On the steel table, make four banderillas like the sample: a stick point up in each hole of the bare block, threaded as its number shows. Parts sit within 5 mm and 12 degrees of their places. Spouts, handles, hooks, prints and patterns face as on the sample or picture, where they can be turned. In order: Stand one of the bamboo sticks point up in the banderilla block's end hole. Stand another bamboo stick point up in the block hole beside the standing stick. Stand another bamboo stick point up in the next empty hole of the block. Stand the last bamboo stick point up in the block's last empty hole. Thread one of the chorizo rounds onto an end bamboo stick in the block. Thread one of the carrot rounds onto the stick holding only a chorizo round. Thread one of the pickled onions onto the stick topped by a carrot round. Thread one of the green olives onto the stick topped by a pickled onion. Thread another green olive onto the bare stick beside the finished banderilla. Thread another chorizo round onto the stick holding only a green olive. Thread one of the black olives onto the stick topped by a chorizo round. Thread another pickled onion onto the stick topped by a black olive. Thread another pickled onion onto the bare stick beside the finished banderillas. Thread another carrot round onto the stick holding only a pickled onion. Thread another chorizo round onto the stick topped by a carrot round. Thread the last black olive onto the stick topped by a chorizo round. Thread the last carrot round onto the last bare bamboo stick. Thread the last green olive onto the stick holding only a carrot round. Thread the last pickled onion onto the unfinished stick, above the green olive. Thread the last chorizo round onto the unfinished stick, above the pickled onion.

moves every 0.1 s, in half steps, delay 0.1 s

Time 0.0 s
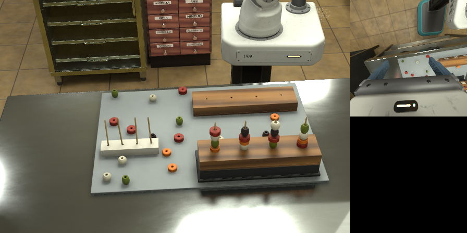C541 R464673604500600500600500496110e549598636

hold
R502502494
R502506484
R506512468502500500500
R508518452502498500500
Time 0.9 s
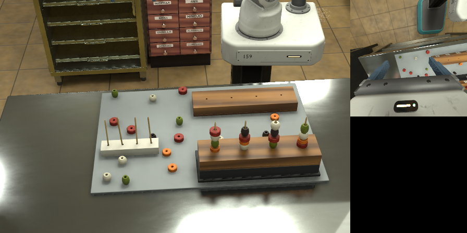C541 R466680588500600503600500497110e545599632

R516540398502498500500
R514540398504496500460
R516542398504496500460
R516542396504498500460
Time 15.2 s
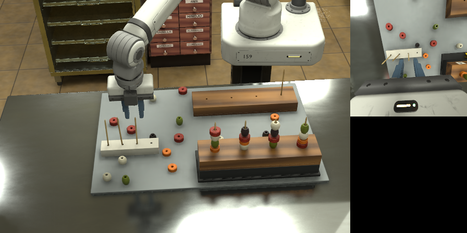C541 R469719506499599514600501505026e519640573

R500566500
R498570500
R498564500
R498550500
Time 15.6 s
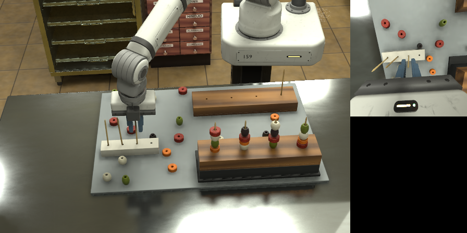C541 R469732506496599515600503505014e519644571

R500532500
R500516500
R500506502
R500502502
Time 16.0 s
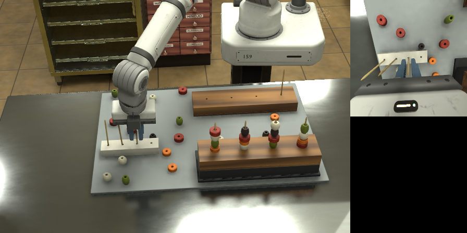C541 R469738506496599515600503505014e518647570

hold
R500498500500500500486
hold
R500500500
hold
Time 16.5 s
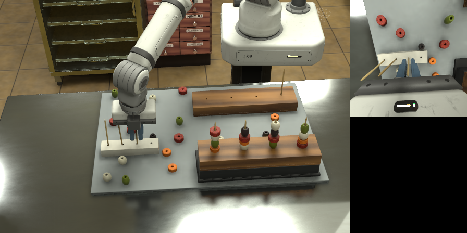C541 R469738506496599515600503505007e518647570

hold
hold
R500498500
R500488500
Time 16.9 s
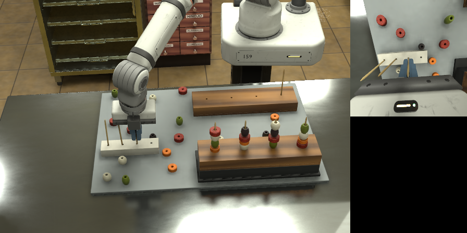C541 R469738506496599515600503505003e518647570

R502476500
R508458504
R522446510
R554448522
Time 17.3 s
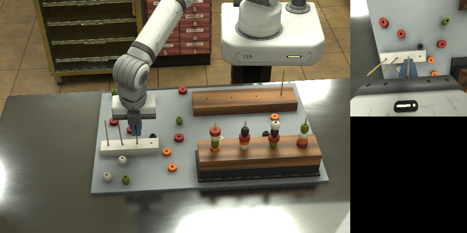C541 R469734506496599515600503505003e519645571

R588458536
R604472544
R610480546500500498500
R612488546
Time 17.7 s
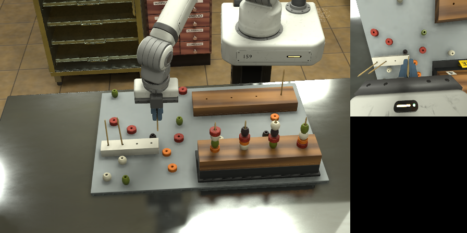C541 R486725513496599515600504505003e528630577

R610490548
R610494548500500498500
R612494548
R612498546500500496500
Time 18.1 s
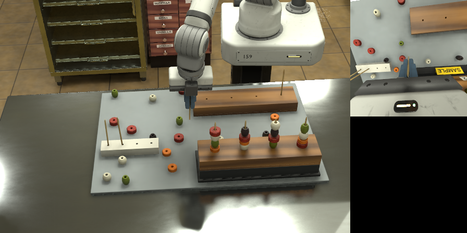C541 R508723523497599515600503505003e540618586

R612498546
R610500546
R610500548
R608502546500500498500
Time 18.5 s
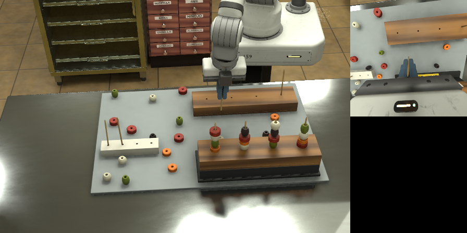C541 R531723532498599514600502505003e551610594

R602502544
R588502538
R572502530
R550502520
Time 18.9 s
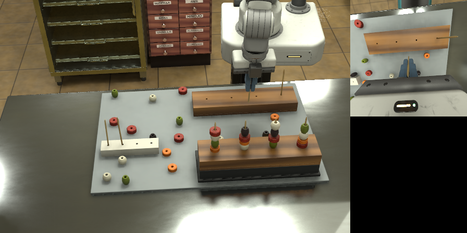C541 R550724540498599514600501505003e559605601

R532502512500500498500
R516500506
hold
hold
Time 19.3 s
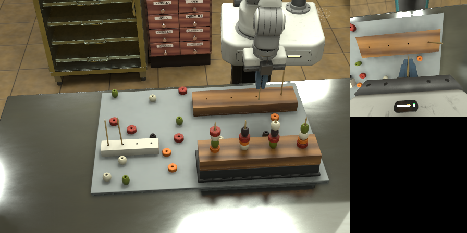C541 R556724543499599514600500505003e562604603

R500500500
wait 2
R500500510
R498502520
R498506534
R498512542
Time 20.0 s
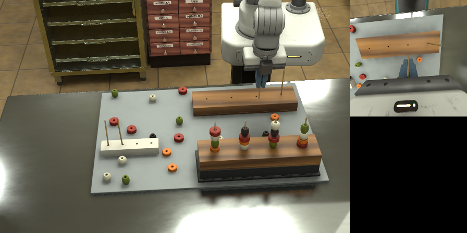C541 R556724544499599514600500505003e562604604

R498514542
R498514534
R498512522
R500510512
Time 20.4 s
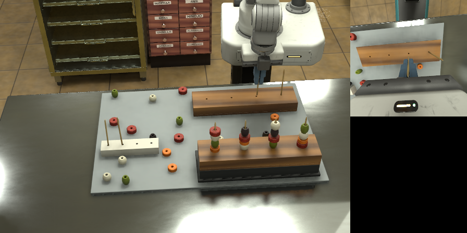C541 R555727552499599514600500505003e562602608

R500508504
R500508502
R500508500
R500508500
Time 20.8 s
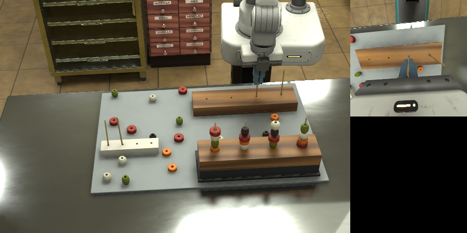C541 R555729554499599514600500505003e562602608

R500506500
hold
hold
hold
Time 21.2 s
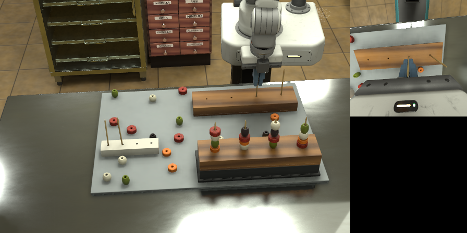C541 R555730554499599514600500505003e562603607

R500508500
R500516500
R500524500
R500524500
R500520502
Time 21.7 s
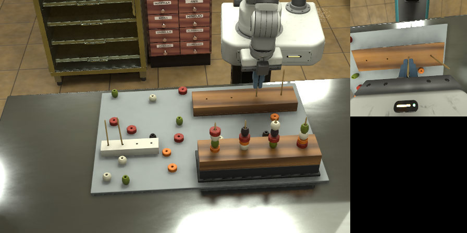C541 R555733553499599514600500505003e562604605

R500514500
hold
R500504500500500498519
hold
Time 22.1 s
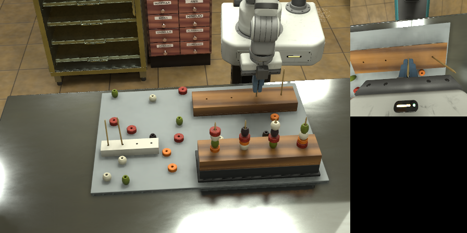C541 R555736554499599514600500505003e562605602

hold
hold
hold
hold
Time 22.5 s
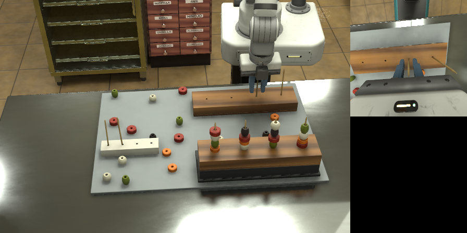C541 R555736554500599514600499505022e561605602

R500498500
R500488500
R500476500
R498456500
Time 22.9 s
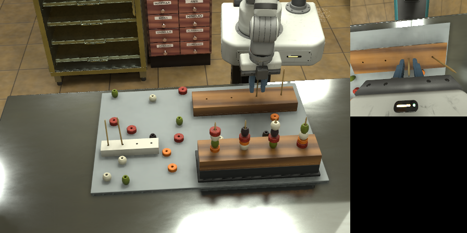C541 R555735554500599514600499505022e561605602

R496438498
R492416496
R488400494
R480390490
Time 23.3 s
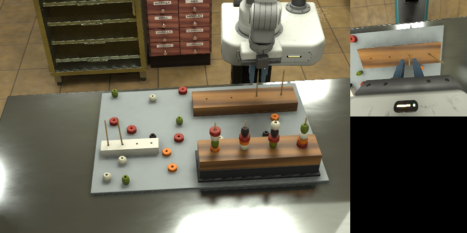C541 R555724553500599514600499505022e562601611

R472390486
R464394482
R456398476
R444404472
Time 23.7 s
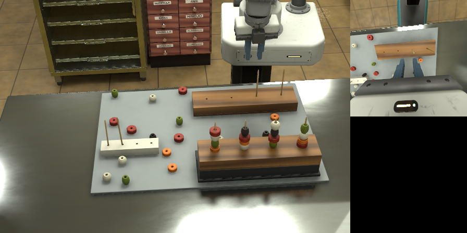C541 R550702551500599514600499505022e562598622

R434412466
R424424462
R416436458500500502504
R408448454
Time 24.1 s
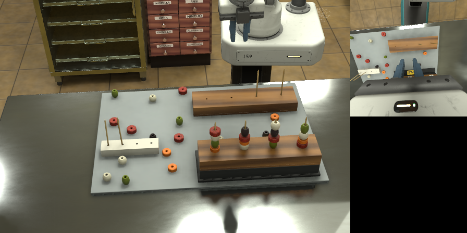C541 R537684544500599514600499505022e560599622

R402460452
R398474450
R396486450
R398498450500500500500
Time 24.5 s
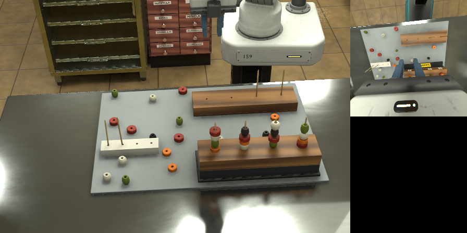C541 R518675535500599514600500505026e553602611

R398508450
R398518450
R398526450
R402536452
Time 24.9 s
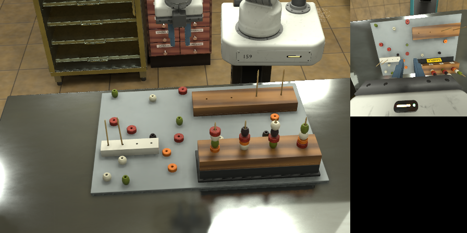C541 R498676525500599514600499505026e541610598

R404546452
R408554456
R412562456
R420570460
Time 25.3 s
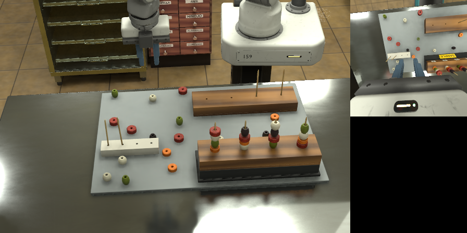C541 R479684515500599514600499505026e528623585

R426580464
R438586470
R450588476
R466580484
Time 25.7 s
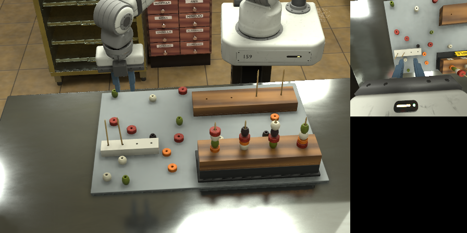C541 R463700508500599514600499505026e517640575

R478570490
R490550496
R498534498
R500514500
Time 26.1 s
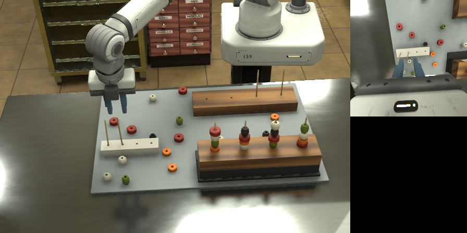C541 R458714505500599514600499505026e513649572

hold
R500500500500502500500
hold
hold
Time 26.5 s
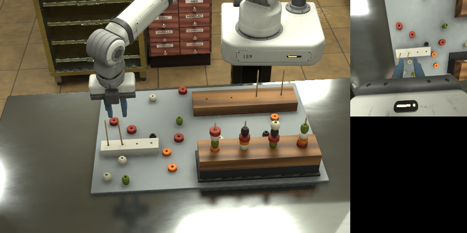C541 R458716505500599514600500505026e513649572

R500510502
R498522502500500498500
R496540502500500496500
R494552500498500496488
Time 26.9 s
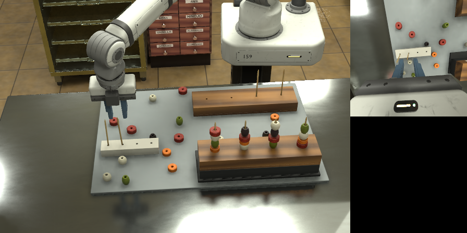C541 R458718506500599514600499504026e513649572

R498564502498500496500
R500566502
R502562500
R500548498
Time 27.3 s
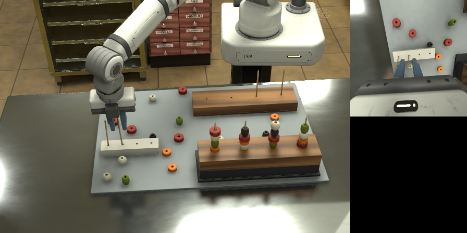C541 R458730506503599513600497504015e511653571

R502530500
R502518502
hold
hold
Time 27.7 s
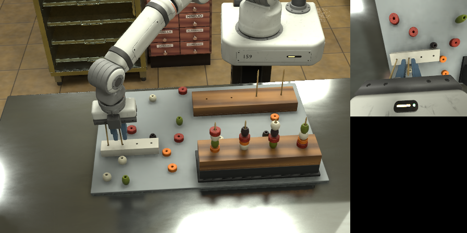C541 R458737506503599513600497504014e510656570

hold
R500498500500500500486
hold
hold
R500500500
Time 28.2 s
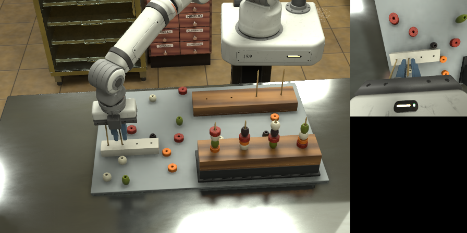C541 R458737506503599513600497504008e510656570

hold
hold
R500494500
R500484500
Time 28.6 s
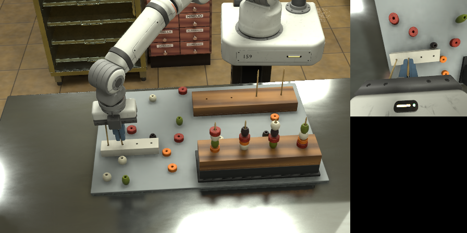C541 R458737506503599513600497504003e510656570

R504470502
R514456506
R536454516
R570458530
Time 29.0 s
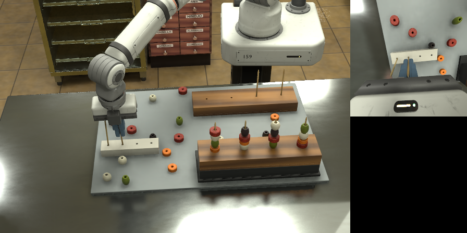C541 R458733506502599513600497504003e511653571

R594468542
R598476546502500500500
R600480546
R602482546500500502500
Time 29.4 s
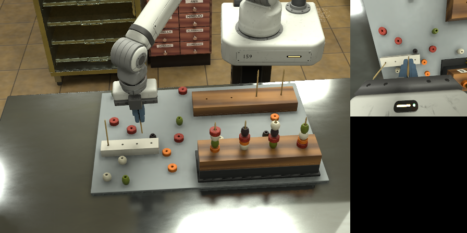C541 R472727512502599513600497504003e521635577

R602484546
R600486546
R602488546502500500500
R602490546
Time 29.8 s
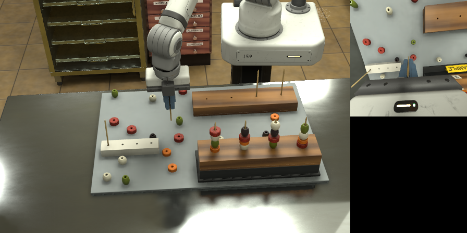C541 R494723522501599513600499504003e533620586

R602490546
R600492546
R600496546502500500500
R598498544
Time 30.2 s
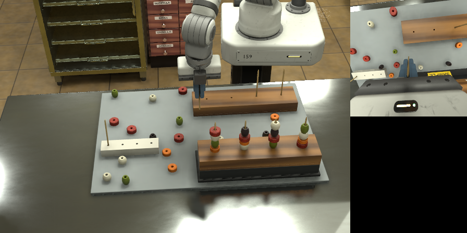C541 R515721531500599514600499504003e545611594

R588502538
R574506532500500500500
R552510524
R534512516
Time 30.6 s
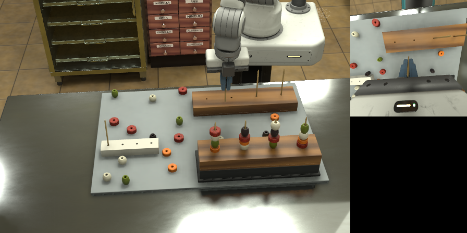C541 R532722539500599514600500504003e553606601

R518512508
hold
hold
hold
